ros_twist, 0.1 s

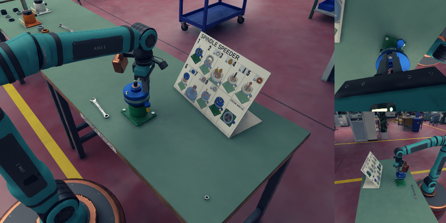R 542 77 156, 0 0 -100, -78 -63 1, 12. Camera 118 -678 789, 43 61 -66, 82 -58 -1

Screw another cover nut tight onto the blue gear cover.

twist: {linear: {x: 0.000, y: 0.000, z: 0.000}, angular: {x: 0.00, y: 0.02, z: -2.05}}
gripper: {position: 0.008}
